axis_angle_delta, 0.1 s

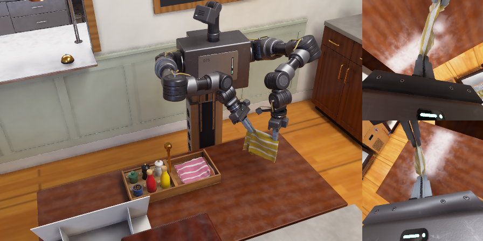R 482 47 217, 46 46 -76, 71 -70 0, 3. L 565 129 212, 0 0 -100, -71 70 0, 3. Base. Camera 1782 -574 1272, -80 18 -57, 25 97 -4

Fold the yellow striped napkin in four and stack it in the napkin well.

right position: 0.0 -0.3 0.0; rotation: 0.98 0.00 0.22 0.1; gripper: 0.5
left position: -0.1 -0.2 0.0; rotation: 0.99 -0.07 0.13 0.2; gripper: 0.4
base: 0.1 0.0 -5.0
